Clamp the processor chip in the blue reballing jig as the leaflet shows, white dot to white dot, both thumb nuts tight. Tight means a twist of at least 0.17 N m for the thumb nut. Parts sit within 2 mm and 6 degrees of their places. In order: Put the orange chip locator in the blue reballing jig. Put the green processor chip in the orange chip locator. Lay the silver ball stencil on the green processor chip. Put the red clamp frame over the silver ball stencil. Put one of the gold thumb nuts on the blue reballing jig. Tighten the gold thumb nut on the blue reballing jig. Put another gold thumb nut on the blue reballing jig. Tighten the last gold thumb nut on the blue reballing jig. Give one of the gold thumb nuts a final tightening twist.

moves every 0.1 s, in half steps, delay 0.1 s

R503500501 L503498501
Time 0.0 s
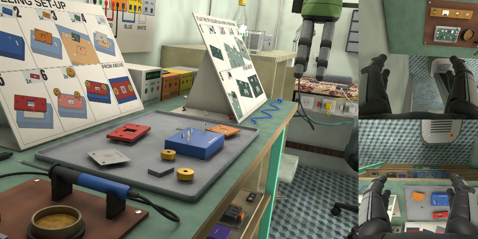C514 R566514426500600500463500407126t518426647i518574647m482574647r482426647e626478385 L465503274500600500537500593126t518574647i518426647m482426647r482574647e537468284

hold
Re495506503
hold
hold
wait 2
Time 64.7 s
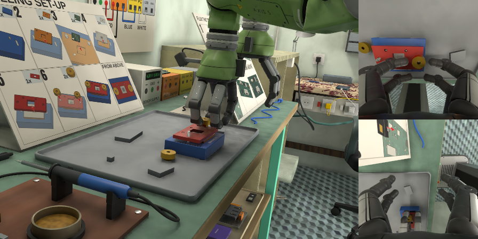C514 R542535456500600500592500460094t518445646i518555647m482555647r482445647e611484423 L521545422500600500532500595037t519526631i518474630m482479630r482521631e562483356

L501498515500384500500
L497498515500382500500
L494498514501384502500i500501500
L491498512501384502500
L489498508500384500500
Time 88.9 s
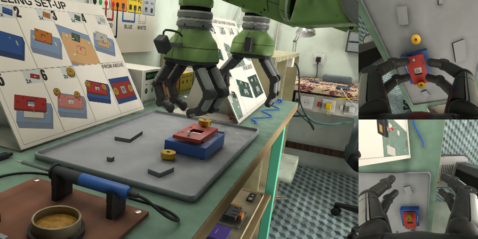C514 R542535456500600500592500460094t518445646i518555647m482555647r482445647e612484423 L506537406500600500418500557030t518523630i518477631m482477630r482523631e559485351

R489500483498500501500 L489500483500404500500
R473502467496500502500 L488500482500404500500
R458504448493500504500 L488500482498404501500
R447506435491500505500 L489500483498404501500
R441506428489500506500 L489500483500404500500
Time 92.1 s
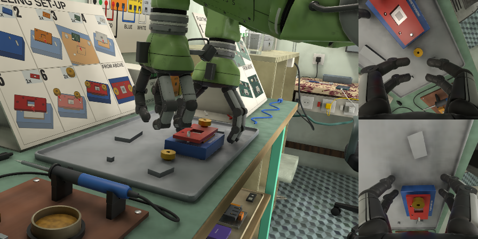C514 R519550429494599488591500459094t518445646i518555647m482555647r482445647e600488424 L496540394500600501548501412030t518523630i518477631m482477630r482523631e557490347

Ri500490500m500489500r500511500 L500548500497506499500
Rt500506500i500495500m500495500r500505500 L500560500
Rt500501500i500495500m500495500r500505500 L502554499
Rt500499500i500496500m500497500r500501500 L502540499501500502500
Rt500501500r500500501 L502526499
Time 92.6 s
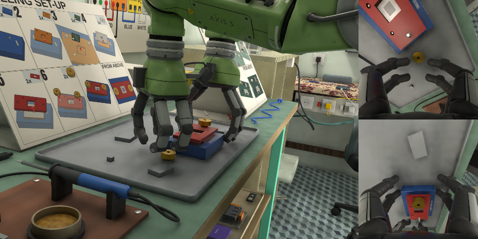C514 R519550429494599488591501459079t518453646i518548647m482547647r482452647e600488424 L496551394501600499546499411031t518524630i518477631m482477630r482523631e556491347

Rt500503500m500501500r500499500 L502512499
Rt500502500i500496500m500496500r500505500
Rt500508500i500486499m500485499r500517499
Rt500515499i500476496m500474497r500527497
Rt500512499i500481497m500476497r500525497 Lt500497500i500503500m500502500r500497500
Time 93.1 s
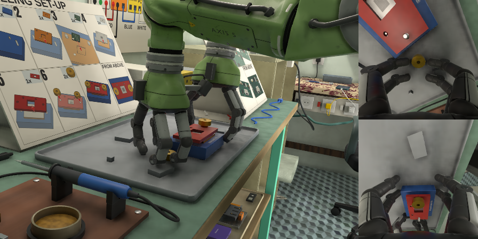C514 R519550429494599488591501459067t518456646i518540646m482545647r482454647e600488424 L496554394500600500546499411031t518524630i518477631m482477630r482523631e557492347

Rt500494500i500513501m500499500r500502500 Lt500495500i500505500m500505500r500495500
Rt500489501 Lt500495500i500505500r500495500
Rm500498500r500503500 Li500505500m500505500r500495500
Lt500498500i500505500m500505500r500495500
Rm500496500r500505500 Lt500502500i500500499m500505500r500495500
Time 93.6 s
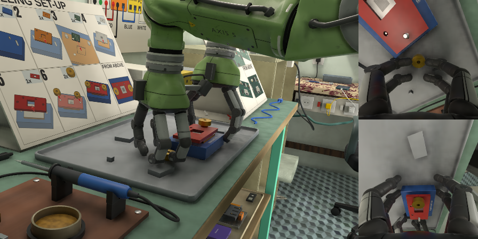C514 R519550429494599488591501459069t518457647i518542647m482546647r482453647e600488424 L496554394500600500546500411021t518519630i518482631m482481630r482518631e557492347

Li500499499m500505500r500495500
Rm500495500r500506499 Lm500505500r500495500
Lm500505500r500495500
Rr500507499 Lm500505500r500495500
Rm500494500 Lm500505500r500495500
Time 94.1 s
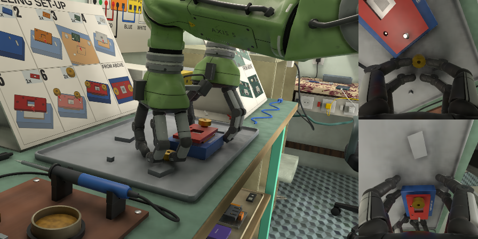C514 R519550429494599488591500459071t518456647i518544646m482546647r482453646e599488424 L496554394500600500546500411023t518521630i518481630m482489630r482510631e557492347

Rr500508500 Lm500505500r500495500
Rm500493500 Lt500495499i500503499m500503498r500497498
Lt500489496i500513494m500511493r500489492
Rr500509500 Lt500493500i500504500m500503500r500498499
Rm500492500 Lt500495499i500506498m500506498r500493497
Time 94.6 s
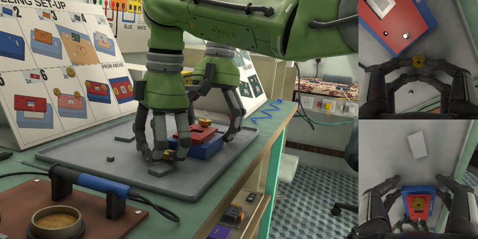C514 R519550429494599488591500459071t518456647i518544646m482546647r482454646e599488424 L496554394500600500546500411018t518517630i518483630m482494630r482505630e557492347

Rr500510500 Lt500490495i500514492m500514491r500486491
Lt500485491i500522486m500521484r500478484
Rm500492499r500511500 L502498499t500486491r500479484
Rm500491499 L502484499t500485491i500523486m500522484r500478484
Rr500512500 L502468499
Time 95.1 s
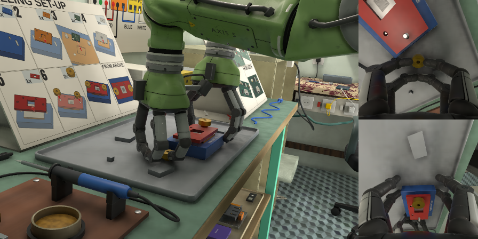C514 R519550429494599488591500459071t518456647i518544646m482546647r482454646e599488424 L496554394500600500546500411017t518516630i518483630m482494630r482505630e557492346

L502446499
Rm500490500 L505430502500496500500
Rr500512500 L516430509500470500500
Rm500489500r500513499 L532444517500442500500
L541466526498422501500
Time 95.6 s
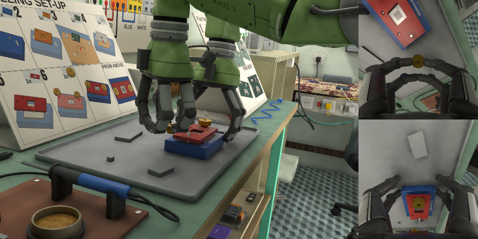C514 R519550429494599488591501459071t518456647i518544646m482546646r482454647e600488424 L497541394500600500553500415017t517516630i518483630m482494631r482505631e557491347

L546490527500416500500
Rm500489499r500514499 L536512521500434500500
Rm500488499 L525526512499458498500
L512520505500480500500
Rr500515499 L505506502502494499500
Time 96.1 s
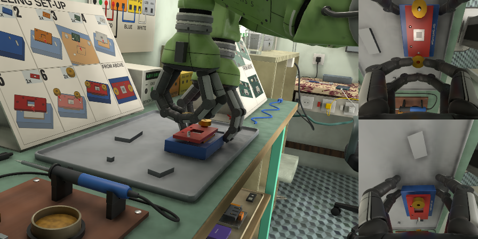C514 R519550429494599488591501459071t518456647i518544646m482545646r482454647e599488424 L507540400500600499592500461017t517516630i518483630m482494631r482505631e561492347

Rm500487499
hold
Rr500516499
hold
Rm500486499
Rr500517498
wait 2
Rm500485499r500517498 L502504499504500500500
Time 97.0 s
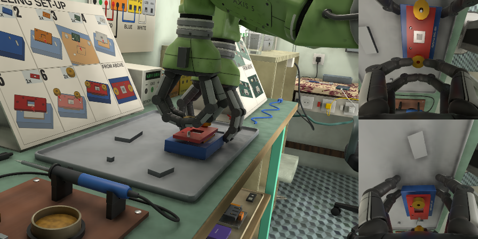C514 R519550429494599488591501459071t518456647i518544646m482545646r482455647e600488424 L507541400500600500593500462017t517516630i518483630m482494631r482505631e561492347

Rr500518498 L502510499508500498500
L501514497508500498500
Rm500484499 L501514497505500497500
L503514496
Rr500519498 L502512499
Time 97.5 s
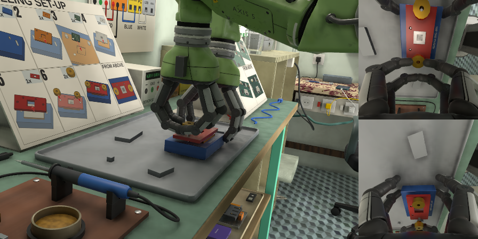C514 R519550429494599488591500459071t518456647i518544646m482545646r482455646e599488424 L507544400502600505593500462017t517516630i518483630m482494631r482505631e561493346

L502508499501500502500
Rm500483499
Li499523486r500478483
Rr500520498 Li499523486
L502500499500502500500i499523486
Rm500483499 L498500501500526500500i499523486
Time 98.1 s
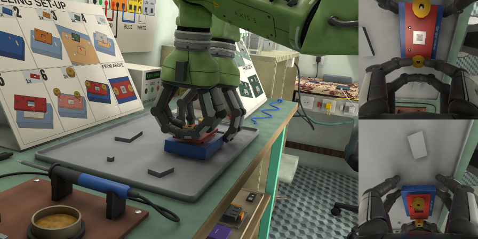C514 R519550429494599488591500459071t518456647i518544646m482545647r482455646e599488424 L507545400502600505592500462017t517516630i518483630m482494631r482505631e562493345

Rm500482499 L493500504498556501500t501485491i499523486
Rr500521497 L490500507498586501500i498523486
Rm500482498 L489500513500608500500i498523486
L492500515500618500500i498523486
Rm500481498 L496500518500620500500i498523486
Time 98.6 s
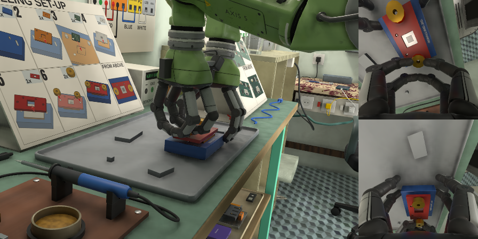C514 R519550429494599488591500459071t518456647i518544646m482545647r482455646e599488424 L505545402504600503557500418016t518516631i518483630m482494631r482505631e559491348

Rr500522497 L501500520500620500500i498523486
L506500520500620500500i498523487
L509500518500620500500i498523487
Rm500480498 L513500516500620500500i498523487
L517500514501620502500i498523487
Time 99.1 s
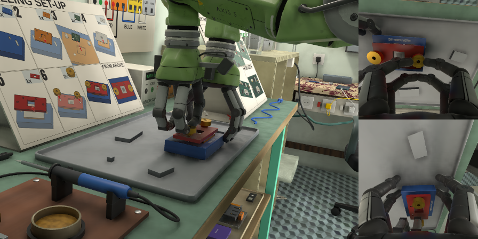C514 R519550429494599488591500459071t518456647i518544646m482545647r482455646e599488424 L504545407505600498453500412016t518516631i518483630m482494631r482505631e555489353

L519500510501620502500i499523486
Rr500523497 L521502505500620500500t500484490i499522486
Rm500479497 L522502502500620500500i499522486
L521502498500620500500i499522487
L520500491500620500500i499523487
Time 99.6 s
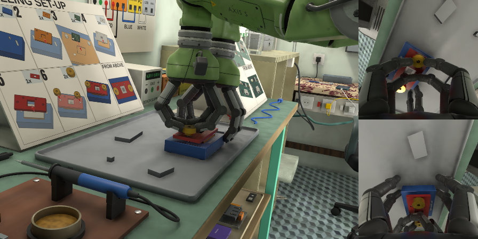C514 R519550429494599488591500459071t518456647i518544646m482545647r482455646e599488424 L509545409500600495400500501016t519516631i518483630m482494631r482505631e558488354

Rr500524497 L518502488500620500500i499523487
L517502484500620500500i499522486
Rm500479497 L513502482500622500500i499522487
Rm500478497 L509502479502620499500i499523487
Rr500525497 L505500479502618499500i499523487
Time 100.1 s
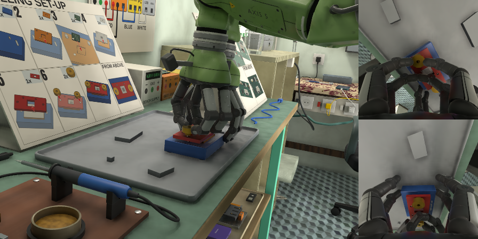C514 R519550429494599488591500459071t518456647i518544646m482545646r482455646e599488424 L513545407496600497456501590016t519515631i518483630m482494631r482505631e563488348

L500502479500620500500i499523487
L496502480501620502500i499523487
L492502481500620500500i499522487
Rm500478497r500526497 L487502484500622500500i499522487
L486502487500618500500
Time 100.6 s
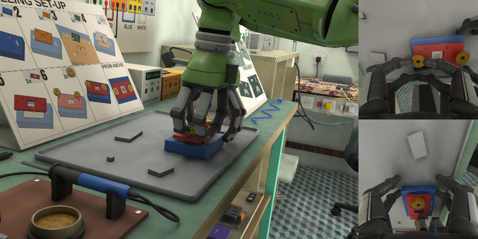C514 R519550429494599488591501459071t518456647i518544646m482545646r482455646e599488424 L512545402496600503559500581016t519515631i518483630m482494631r482505631e566488343

Rm500477497r500526496 L486500491500600500500
L488500495500578500500
Rr500527496 L492500498500546500500i499523487
hold
L500500500
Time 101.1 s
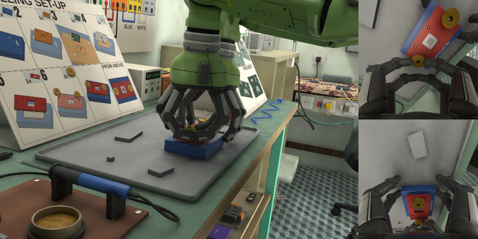C514 R519550429494599488591501459071t518456647i518544646m482545646r482455646e599488424 L509545400499600505599500513016t519515631i518483630m482494631r482505631e565486343

hold
Rm500476497r500528496 Lt500487492i499519490m500519487r500481487
L503502501500496500500t500495497i500508497m500508496r500492496
L503502501500488500500t500501500i500500501m500500501r500500501
L505502502500468500500i500499500m500499500r500501500
L510500501500444500500t500502500i500499500m500498499r500502499
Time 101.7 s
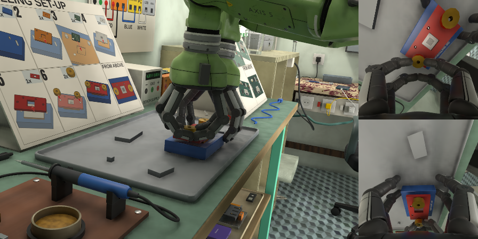C514 R519550429494599488591500459071t518456647i518544646m482545646r482455646e599488424 L510546400499600505598500519019t519517631i518482631m482493632r482506632e565486343

Rr500529496 L514500504500416500500t500502500i500498500m500498499r500502499
Rm500475497 L515498508500396500500t500505500i500496499m500494499r500506499
Rr500529495 L514498513500386500500t500510501i500490499m500485500r500516500
L511498517500384500500t500507500i500492500
L507498517500384500500t500501499i500497500r500510500
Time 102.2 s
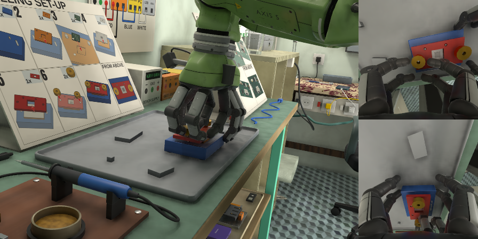C514 R519550429494599488591501459071t518456647i518544646m482545646r482455647e599488424 L512546402496600502551500586035t519525631i518475630m482483631r482517631e566488343

L505498518502384499500t500497499i500502500
Rm500474496 L502498517501384497500t500497500i500504500
Rr500530495 L498498517501384497500
L492496515500384500500
L489498513500384500500
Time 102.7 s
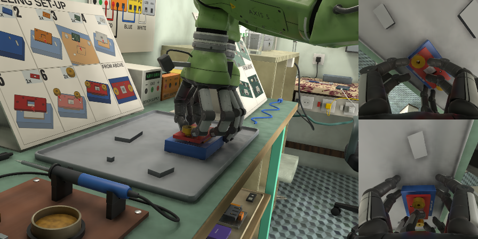C514 R519550429494599488591500459071t518456647i518544646m482545646r482455647e599488424 L512546407497600498450500587031t519523631i518476630m482477631r482523631e563488348

L487498509502384499500
Rm500473496 L485498506502384499500
L484498504503384501500
L484498500503384501500
L484498495503384501500
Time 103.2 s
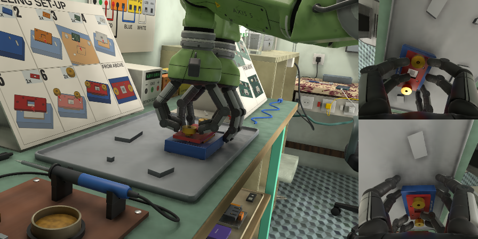C514 R519550429494599488591500459071t518456647i518544646m482545646r482455647e599488424 L508546409500600498400500499031t519523631i518477630m482477631r482523631e559488352

Rr500531494 L485496492502384499500
Rm500472496 L487498489500384500500
L488496486501384502500
L493498483501384502500
L495498482501384502500
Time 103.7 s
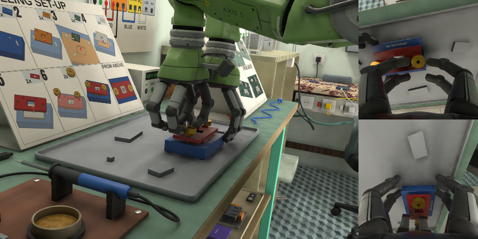C514 R519550429494599488591500459071t518456647i518544646m482545646r482455646e599488424 L504545407501600500451500413031t519523631i518477630m482477631r482523631e557489352

L499500480499384503500
Rm500471495 L503498480499384503500
Rr500532494 L508498482500384500500
L510498485500384500500
L513500486500384500500
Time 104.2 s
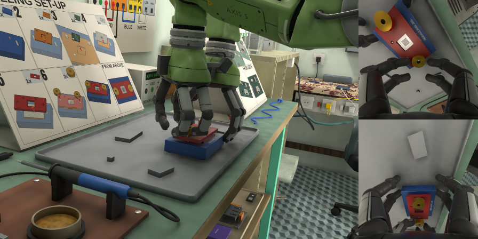C514 R519550429494599488591500459071t518456647i518544646m482545646r482455646e599488424 L505545402500600500552500415031t519523631i518477630m482477631r482523631e559491349

L514498488500386500500
L516498491500404500500
Rm500470495 L513500495500426500500
L508500498500458500500
Rr500533494 L504500498500484500500
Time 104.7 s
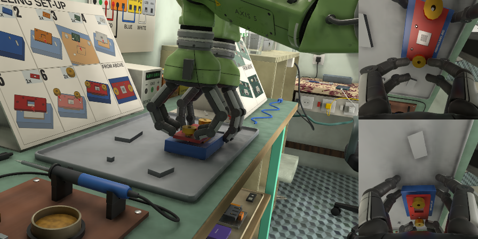C514 R519550429494599488591500459071t518456647i518544646m482545646r482455646e599488424 L508545400500600500599500485031t519523631i518477630m482477631r482523631e562493346

L502498499
hold
Lt500498500i500502501m500503500r500497500
Rm500469495 Lt500496500i500505501m500505500r500495500
Lt500496500i500505500m500505500r500495500
Rm500469494r500533493 Lt500496500i500506500m500505500r500495500
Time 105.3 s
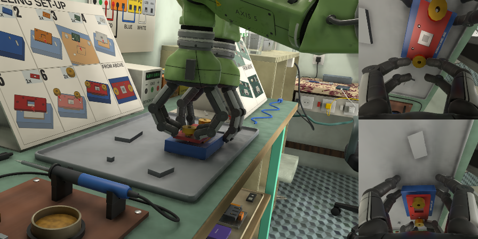C514 R519550429494599488591500459071t518456647i518544646m482545646r482455646e599488424 L508545400500600500599500486025t519521631i518479631m482480631r482520631e562493346

Lt500502500i500506500m500505500r500495500
Rr500534493 Li500506500m500505500r500495500
Li500500499m500505499r500495499
Rm500468494 Lm500505500r500495500
Lm500505500r500495500
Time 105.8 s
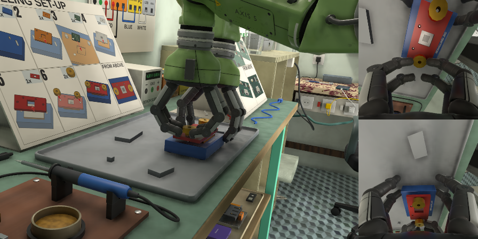C514 R519550429494599488591500459071t518456647i518544646m482545646r482455646e599488424 L507545400500600500599500486023t519522631i518483631m482487631r482513630e562493346

Lm500505500r500495500
Lm500505500r500495500
Lt500497500m500503500r500497500
Lt500491497i500509496m500507496r500494496
Rr500535493 Lt500486494i500517491m500514490r500486490
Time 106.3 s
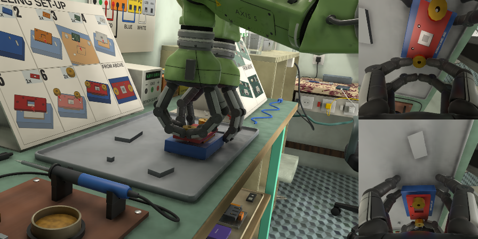C514 R519550429494599488591500459071t518456647i518544646m482545646r482455646e599488424 L508545400500600500599500486020t519519631i518483630m482494631r482507631e562493346

Rm500467494 L502498499500502500500t500484491i500522486m500519484r500481484
L498498501500526500500m500518486r500482486
L492498502500556500500t500484491i500523486m500519486r500480486
L488498504500584500500m500519487r500481487
L489498508500604500500
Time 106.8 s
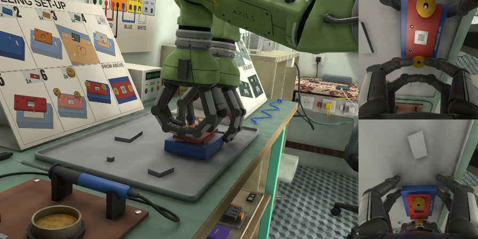C514 R519550429494599488591500459071t518456647i518544646m482545646r482455646e599488424 L507545400500600500592499460017t519517630i518484630m482495629r482505629e561492347

L488498511500614500500
L491498514500616500500
Rm500466493r500536492 L494498514501618502500
L498498517501618502500
L502500517500616500500
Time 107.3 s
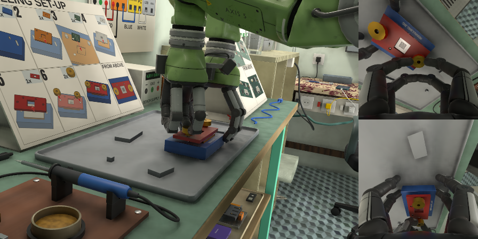C514 R519550429494599488591500459071t518456647i518544646m482545646r482455646e599488424 L504545404500600500512500401017t519517631i518483631m482495629r482505629e559490350

L504500516500616500500
L508500514500616500500
L511500512500618500500
L515500510500616500500
Rr500537492 L517500507500618500500
